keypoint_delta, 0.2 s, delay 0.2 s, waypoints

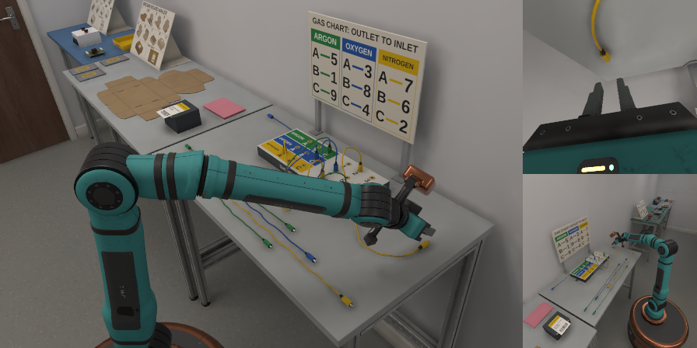R 343 767 813, 70 64 32, -45 4 89, 26. Base. Camera 1717, -5 57 82, 100 8 0

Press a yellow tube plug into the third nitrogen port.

R504515481499488537488484530 B500500500
